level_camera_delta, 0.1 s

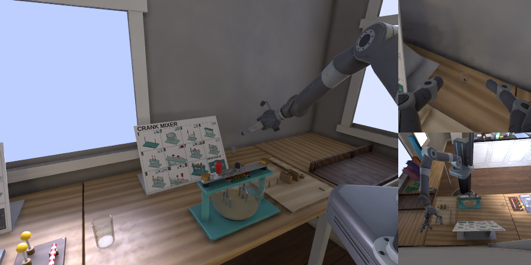R 280 360 1104, -63 59 51, 63 0 78, 79, tips 0 -52 176, 30 124 157, 0 50 178, -30 125 157. Base. Camera 1342, 0 32 95, 100 -1 0

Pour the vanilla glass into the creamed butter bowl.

done
